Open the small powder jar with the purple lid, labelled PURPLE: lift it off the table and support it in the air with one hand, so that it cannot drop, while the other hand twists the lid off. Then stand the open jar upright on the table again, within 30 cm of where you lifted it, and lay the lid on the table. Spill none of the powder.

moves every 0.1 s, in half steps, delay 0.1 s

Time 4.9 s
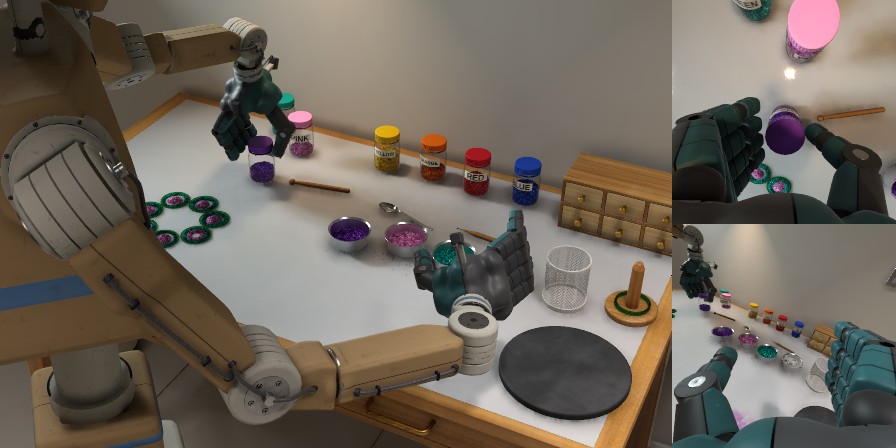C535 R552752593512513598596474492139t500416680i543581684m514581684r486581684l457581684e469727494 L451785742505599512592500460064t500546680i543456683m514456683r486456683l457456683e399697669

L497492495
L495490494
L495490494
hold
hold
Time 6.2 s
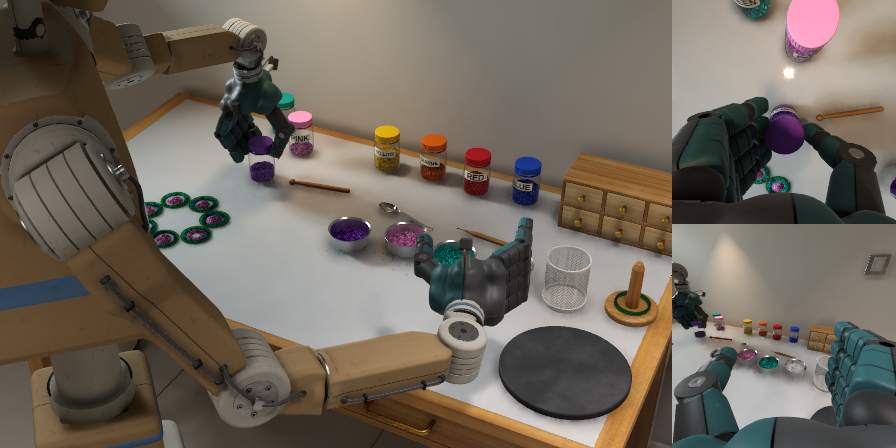C535 R553750593520504598598494481139t500416681i543581684m514581684r486581684l457581684e466729495 L452786741505599511592500460046t500542681i543469684m514469684r486469684l457469684e399698669

R499496498 L498490496t500468489i500507496m500505497r500505497l500507496
L499464498t500472491i500509497m500508497r500509497l500509497
L504434496t500473492i500512497m500513497r500513497l500512497
L523422475497506499500t500475493
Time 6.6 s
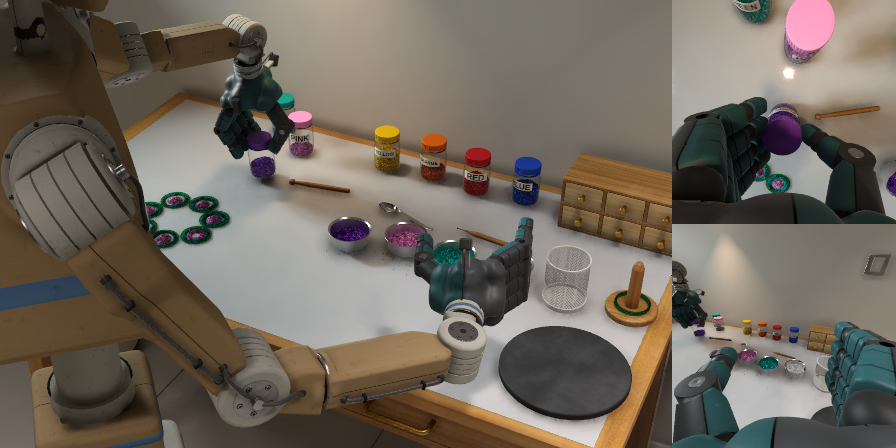C535 R553750593520504598598494481139t500416680i543581684m514581684r486581684l457581684e466729495 L452784741505599511592500460043t500535679i543466683m514466683r486466683l457466683e398697670

L544430449493514499500
L563450433490520498500
L572470424490524498500
L575484418492526497500
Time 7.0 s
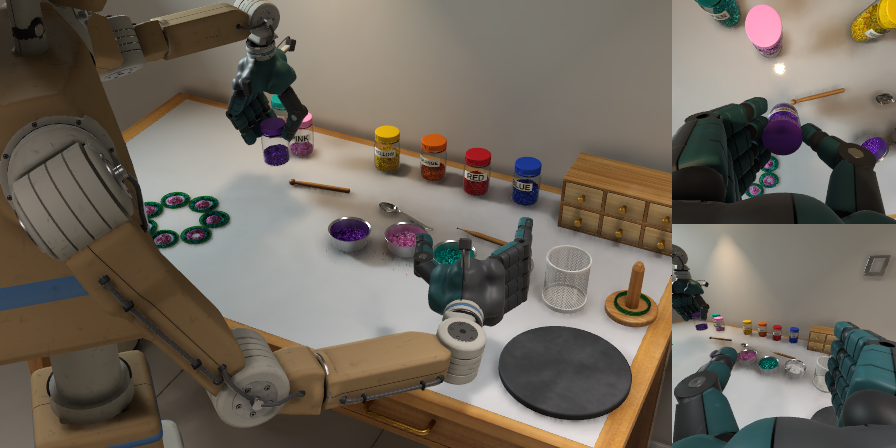C535 R553750593520504598598494481139t500416680i543581684m514581684r486581684l457581684e466729495 L463770731507600506587497450043t500536679i543467683m514467683r486467683l457467683e395695671

L574486419492526497500
L571486418491526495500
L570482416491526495500
L567480415494528496500
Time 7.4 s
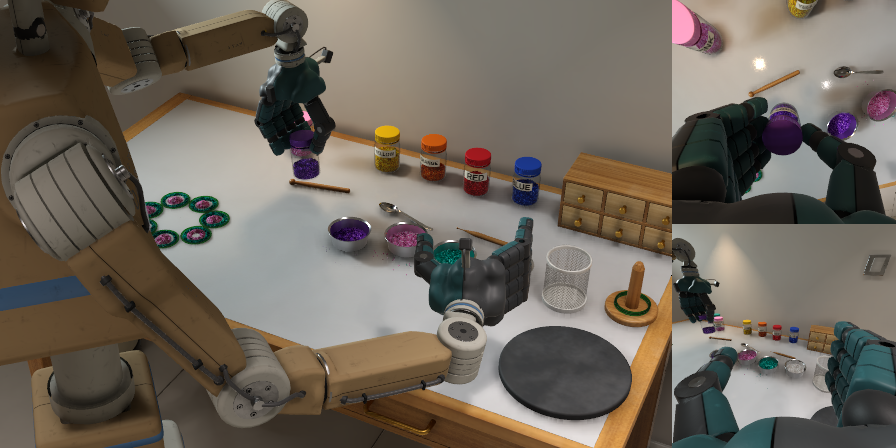C535 R553750593520504598598494481139t500416680i543581684m514581684r486581684l457581684e466729495 L477768716509600500577493437043t500536679i543467683m514467683r486467683l457467683e402699668

L569476414494528496500
L567474414494526496500
L563470415495526494500
L560466414496528493500
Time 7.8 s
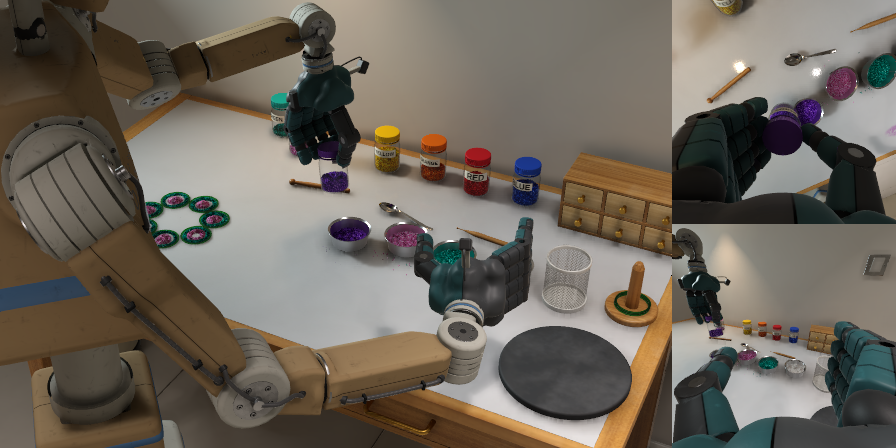C535 R553750593520504598598494481139t500416680i543581684m514581684r486581684l457581684e466729495 L494764695511599493561488421043t500536679i543467683m514467683r486467683l457467683e411704663

L557464412496528493500
L556458410497528495500
L552456412497528495500
L552454412496528493500
